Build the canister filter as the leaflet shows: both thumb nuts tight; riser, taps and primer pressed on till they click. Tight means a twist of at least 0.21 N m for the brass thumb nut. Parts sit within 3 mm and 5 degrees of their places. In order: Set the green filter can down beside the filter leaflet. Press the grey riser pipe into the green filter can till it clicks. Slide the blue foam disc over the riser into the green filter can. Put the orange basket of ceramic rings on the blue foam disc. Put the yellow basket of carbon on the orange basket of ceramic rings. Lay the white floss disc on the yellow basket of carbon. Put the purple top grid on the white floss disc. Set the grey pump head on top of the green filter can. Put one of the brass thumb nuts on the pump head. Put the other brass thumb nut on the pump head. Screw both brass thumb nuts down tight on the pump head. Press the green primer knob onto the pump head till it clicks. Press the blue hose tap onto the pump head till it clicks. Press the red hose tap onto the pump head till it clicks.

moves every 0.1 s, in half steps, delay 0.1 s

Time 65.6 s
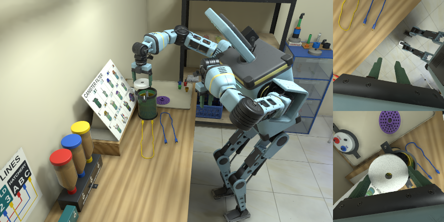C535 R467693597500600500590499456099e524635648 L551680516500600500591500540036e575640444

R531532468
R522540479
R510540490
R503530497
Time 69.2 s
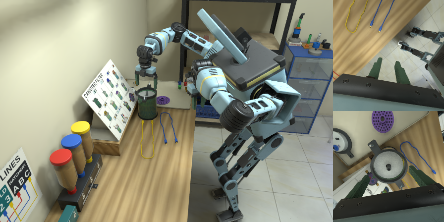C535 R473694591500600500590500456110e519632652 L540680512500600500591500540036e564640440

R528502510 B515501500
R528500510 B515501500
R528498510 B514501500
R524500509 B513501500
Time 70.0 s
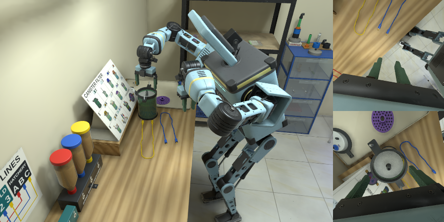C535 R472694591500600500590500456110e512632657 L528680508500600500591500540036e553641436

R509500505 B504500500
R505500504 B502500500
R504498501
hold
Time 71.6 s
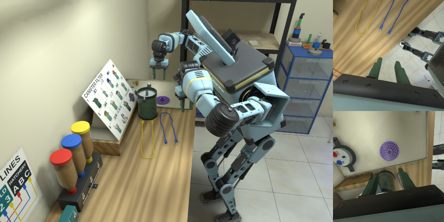C535 R492700624500600500599500486054e537654687 L526680507500600500591500540036e551641435

R512596523501478498500
R510596513501480498500
R507594508500482500500
R503574505499488502500
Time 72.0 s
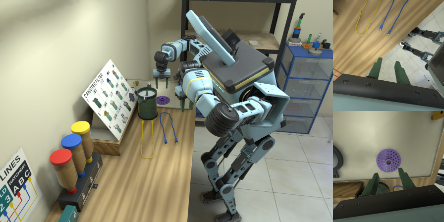C535 R495722630501600500600499504054e544663690 L526680507500600500591500540036e551641435

R500550503499494502500
R500524500
R501508498
hold
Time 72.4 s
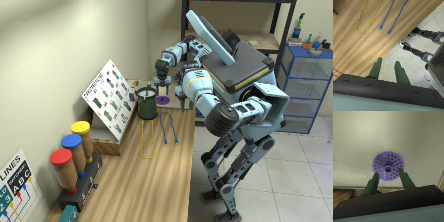C535 R496734631500600500600500510054e544665690 L526680507500600500591500540036e551641435

hold
hold
R499520502
R497540500
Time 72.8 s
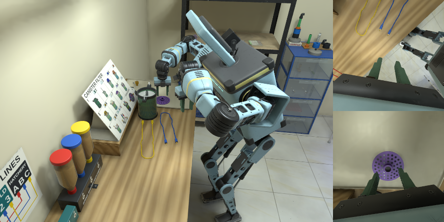C535 R496734630500600499600500510054e543665690 L526680507500600500591500540036e551641435

R499544502
R500536500
R500522500500498500500
hold
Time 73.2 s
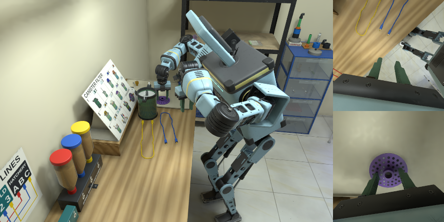C535 R496743631500600500600500510054e541663689 L526680507500600500591500540036e551641435

hold
R500500500500500500462
hold
hold
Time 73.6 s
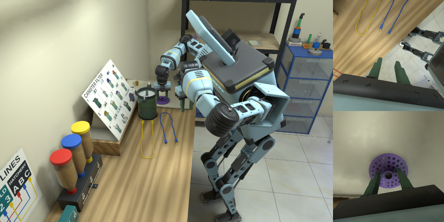C535 R495743631500600500599500510040e540663689 L526680507500600500591500540036e551641435

hold
hold
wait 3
R500474500
R500444500500502500500
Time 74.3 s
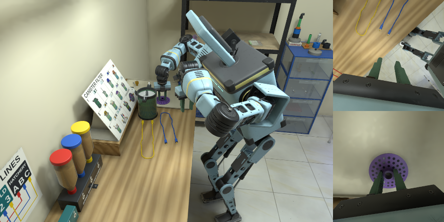C535 R496743631500600500599500510028e540663689 L526680507500600500591500540036e551641435

R500418497500504500500
R498404496501506498500
R495398493501508498500
R492396491500512500500
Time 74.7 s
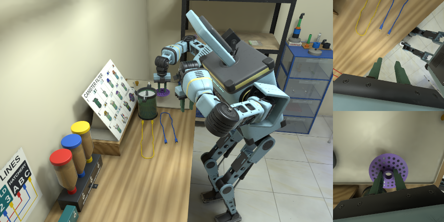C535 R495724630500600500600500507028e544664690 L526680507500600500591500540036e551641435

R489396488500514500500
R485400483501516498500e470456486
R478402472501516498500e459448477
R470410463500516500500e457438471
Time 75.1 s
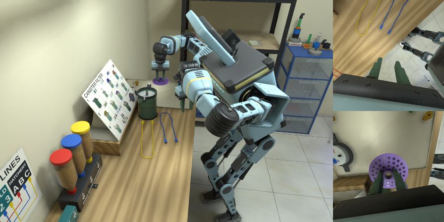C535 R493701627500600500600500496028e540657689 L526680507500600500591500540036e551641435

R458424451500518500500e448428459
R449444439500518500500e444426448
R441472427500516500500e439432436
R436494420499514502500e437446429
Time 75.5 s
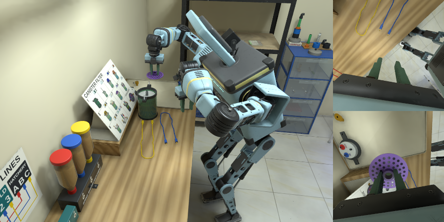C535 R483686615500600500598500483028e529642679 L526680507500600500591500540036e551641435

R437516422499512502500
R442528428499510502500
R453528444
R469520462
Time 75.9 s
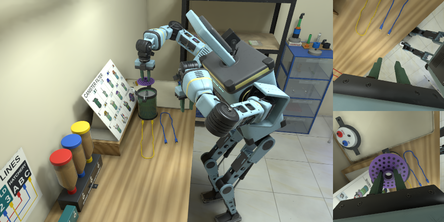C535 R470689598500600500597500474028e515633663 L526680507500600500591500540036e551641435

R485512483
R495504496
R500502500500500500500
hold
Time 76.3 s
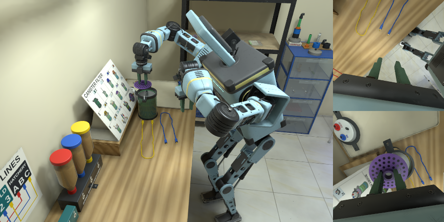C535 R467691595500600500597500474028e512632658 L526680507500600500591500540036e551641435

hold
hold
hold
R518510487
R533524475
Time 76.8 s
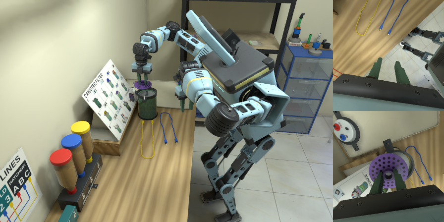C535 R467692595500600500597500474028e511632658 L526680507500600500591500540036e551641435

R529536477
R516542487e490518497
R507540495
R503536500
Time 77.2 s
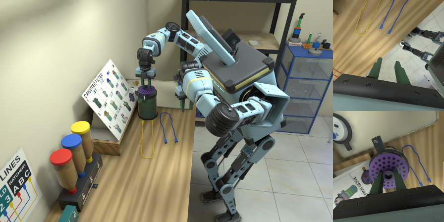C535 R472699590500600500597500474028e510633657 L526680507500600500591500540036e551641435

R500532500
R500532500
R500520500
hold
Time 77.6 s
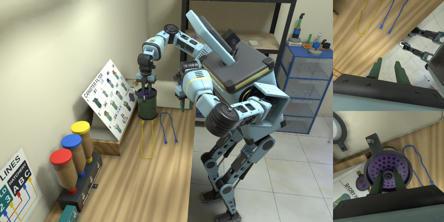C535 R473706590500600500597500474028e509636657 L526680507500600500591500540036e551641435

hold
R500500500500500500517
hold
hold
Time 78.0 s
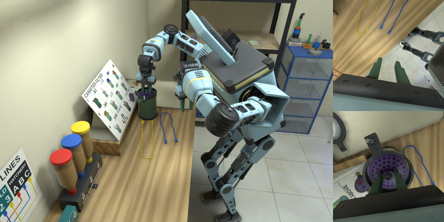C535 R473707590500600500597500474038e509636657 L526680507500600500591500540036e551641435

hold
R500496500
R500484500
R500470500
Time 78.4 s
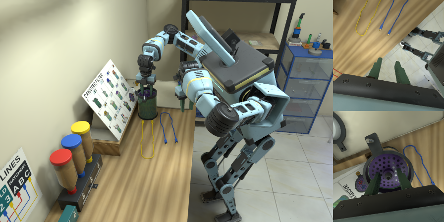C535 R473707590500600500597500474045e509636657 L526680507500600500591500540036e551641435

R500454500
R500446500
R500454500
R500470500e503494500
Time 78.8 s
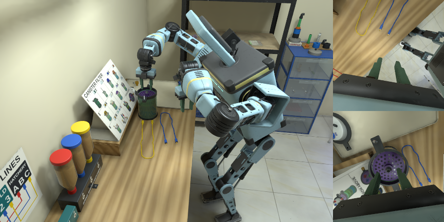C535 R473697590500600500597500474045e511633657 L526680507500600500591500540036e551641435

R500486500e500500500
R500496500e500500500
Re500500500
hold
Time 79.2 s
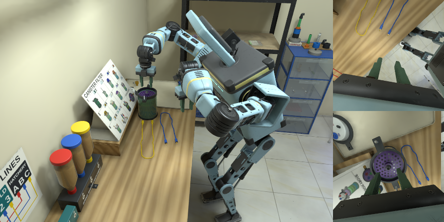C535 R473694590500600500597500474045e511632657 L526680507500600500591500540036e551641435

hold
R501490524500502500540
R503480551500502500540
R504474575500502500540
R499476591500504500540
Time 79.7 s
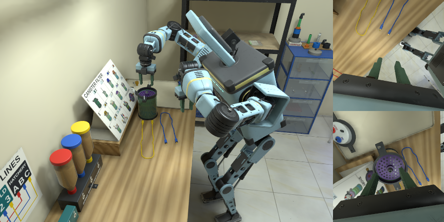C535 R473692596500600500596500473065e514632661 L526680507500600500591500540036e551641435

R490488599500504500531e542534559
R480500599500504500500e534538548
R471518594501506498500e527536537
R460532588503506500500
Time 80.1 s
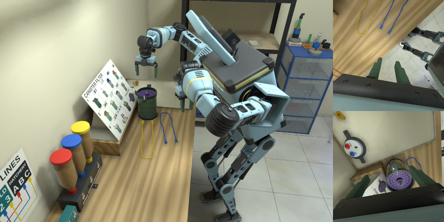C535 R471689616500600499596500471110e523639674 L526680507500600500591500540036e551641435

R450544578503506500500
R446552567500506500500
R441560558500506500500
R436566551502506501500
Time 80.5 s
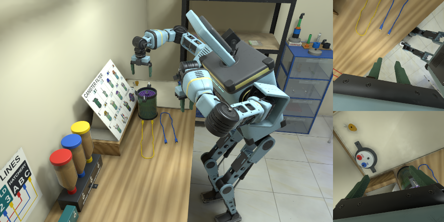C535 R461697634501600499594499466110e525644677 L526680507500600500591500540036e551641435

R435568543502504501500
R436570536502504501500
R433572529502504501500e453526462
R436568523500504503500
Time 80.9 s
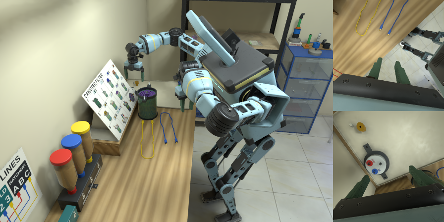C535 R447712644501600500593499463110e518647672 L526680507500600500591500540036e551641435

R449554516
R464536510
R482518503
R493506499
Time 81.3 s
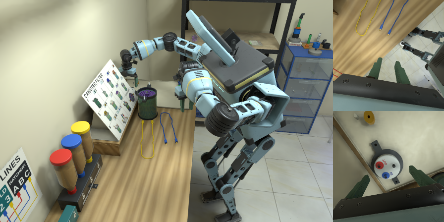C535 R436724648500600500592500461110e509652664 L526680507500600500591500540036e551640435

hold
hold
hold
R498520499
R498538499
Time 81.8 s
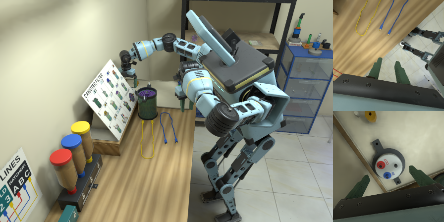C535 R435725648500600500592500461110e509653663 L526680507500600500591500540036e551640435

R498546499
R500542497
R501540498
R502534501
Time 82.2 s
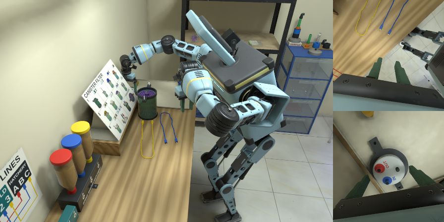C535 R434734648500600500592500461110e507656662 L526680507500600500591500540036e551641435

R499520502
R500506500
hold
R500500500500500500468
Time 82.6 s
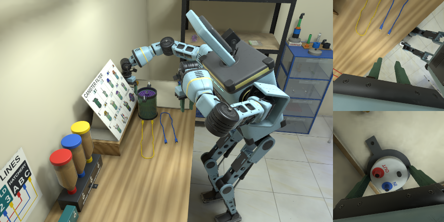C535 R434739648500600500592500461110e506658661 L526680507500600500591500540036e551640435

hold
R500500500
hold
hold
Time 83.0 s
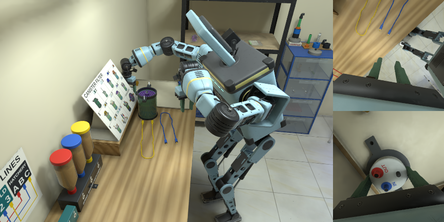C535 R435739648500600500592500461091e506658661 L526680507500600500591500540036e551640435

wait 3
R500470500
R503440500
R508410496
R516396493e521464522
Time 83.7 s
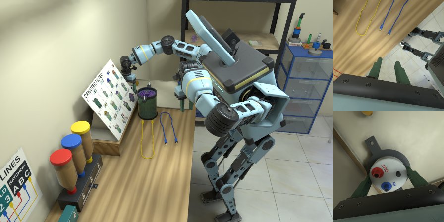C535 R435733648500600500592500461090e508655662 L526680507500600500591500540036e551640435

R522390489
R528392487
R535396482
R540400476
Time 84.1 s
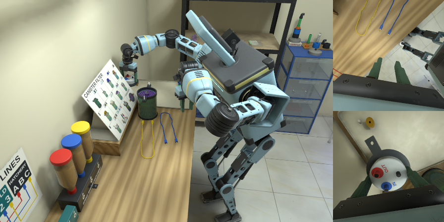C535 R439710646499600500592501461090e514646668 L526680507500600500591500540036e551641435

R543404468498498499500
R547410458e521478512
R551418446501498498500
R555432434
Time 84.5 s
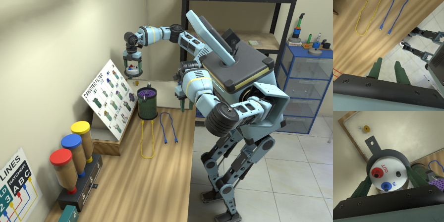C535 R449689639500600500592500462090e520640671 L526680507500600500591500540036e551641435

R554450420500498500500
R553468409
R546490404498498499500
R540510399e480484471
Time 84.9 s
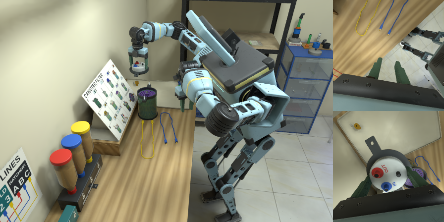C535 R461679623499600501593501463090e521634670 L526680507500600500591500540036e551641435

R532526400e472490465
R525536405
R519532425
R512524450
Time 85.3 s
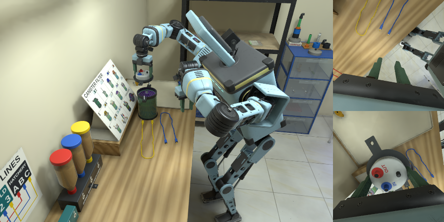C535 R468684602500600500593500463090e516631662 L526680507500600500591500540036e551641435

R504512475
R502504491
hold
hold
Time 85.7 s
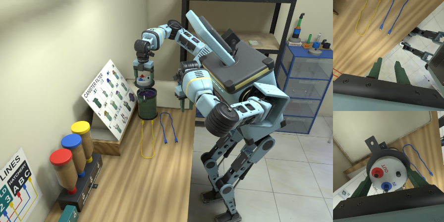C535 R469687595500600500593500463090e513630659 L526680507500600500591500540036e551641435

hold
R510506485500498500500
R517514473
R516518477
R510518488
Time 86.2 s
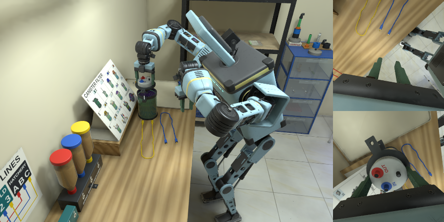C535 R471689592500600500593500464090e512629657 L526680507500600500591500540036e551641435

R504518495
R501518498
R500520500
R500518500
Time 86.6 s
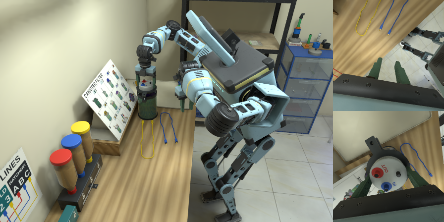C535 R472694590500600500593500464090e511630657 L526680507500600500591500540036e551641435

R500520500e495514503
R502520501
R502512501
hold
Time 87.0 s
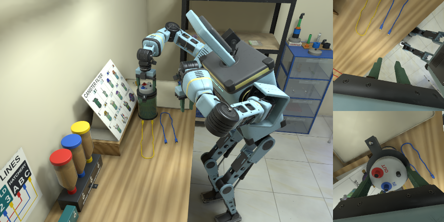C535 R472699590500600500593500464090e510633657 L526680507500600500591500540036e551641435

hold
R500500500500500500516
R500500500
hold
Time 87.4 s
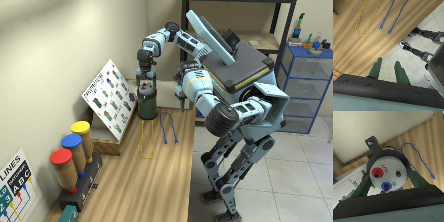C535 R472699590500600500593500464099e510633657 L526680507500600500591500540036e551641435

hold
R500496500
R500472500
R500450500
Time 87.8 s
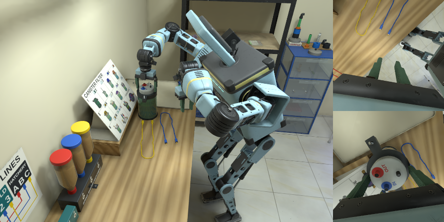C535 R473698590500600500593500464106e510633657 L526680507500600500591500540036e551641435

R500444500
R500452500
R500472500
hold
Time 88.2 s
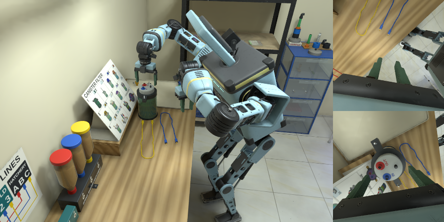C535 R473687590500600500593500464106e512629657 L526680507500600500591500540036e551641435

hold
hold
R500500500
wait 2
R492494527500498500460
R483490556500496500460
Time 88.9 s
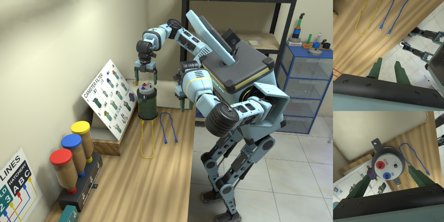C535 R472687591500600500594500465106e513628656 L526680507500600500591500540036e551641435

R477494584500496500460e524530550
R473504601500494500460
R472516606500494500471
R470524604500492500500
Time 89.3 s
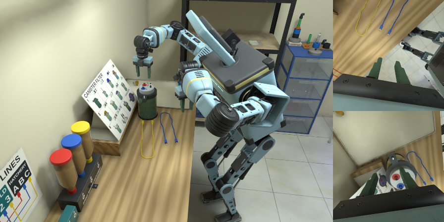C535 R467686610500600500595500468053e518634666 L526680507500600500591500540036e551641435

R471534600502490501500
R474540600502490501500
R474544597500492500500
R473548594500492500500e518536525
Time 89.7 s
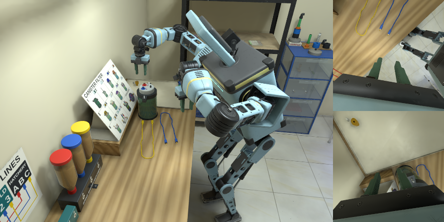C535 R462693630500600500597500474046e524641675 L526680507500600500591500540036e551641435

R473554594503490500500e512540520
R475556592502490501500e510534516
R476560591502490501500
R476562588502490501500
